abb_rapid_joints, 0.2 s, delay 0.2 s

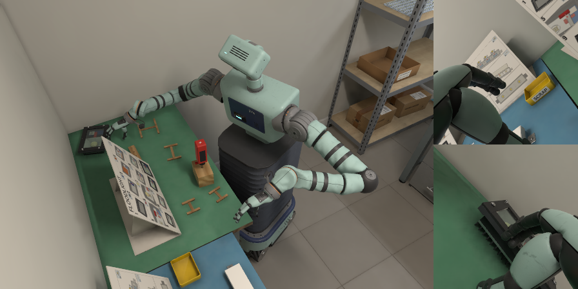R joints -3 50 23 111 43 -66 52, 467 -554 41, 30 -16 -94, 83 -43 35, 57, tips 13 4 104, 18 75 105, 3 74 105. L joints 9 77 0 141 51 -59 67, 464 266 149, 43 -12 -89, -86 23 -45, 81, tips 13 10 103, 18 -89 104, 3 -89 105. Torso joints 186. Base. Camera 985 637 1165, -51 -48 -71, -66 75 -4
T_ROB_R: MoveAbsJ [-2.8,50.1,22.6,110.7,42.7,-66.1,52.3], vmax, fine, tool0;
T_ROB_R: g_MoveTo 57.4;
T_ROB_R: Set_thumb [12.6,4.3,104.4];
T_ROB_R: Set_index [17.5,74.7,105.2];
T_ROB_R: Set_middle [3.0,73.8,105.1];
T_ROB_L: MoveAbsJ [9.3,76.8,0.2,141.3,50.8,-59.4,67.4], vmax, fine, tool0;
T_ROB_L: g_MoveTo 80.6;
T_ROB_L: Set_thumb [12.8,10.3,103.3];
T_ROB_L: Set_index [17.8,-89.0,104.3];
T_ROB_L: Set_middle [3.4,-89.5,105.3];
Set_torso [186.3];
Set_base [0.0,0.0,0.0];

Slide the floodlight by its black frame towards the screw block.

T_ROB_R: MoveAbsJ [2.9,49.6,21.0,109.3,40.6,-73.0,57.6], vmax, fine, tool0;
T_ROB_R: g_MoveTo 57.6;
T_ROB_R: Set_thumb [12.6,4.2,104.4];
T_ROB_R: Set_index [18.2,74.9,105.5];
T_ROB_R: Set_middle [3.0,74.8,105.1];
T_ROB_L: MoveAbsJ [9.4,76.7,0.2,141.2,50.8,-59.4,67.4], vmax, fine, tool0;
T_ROB_L: Set_thumb [12.7,10.2,103.3];
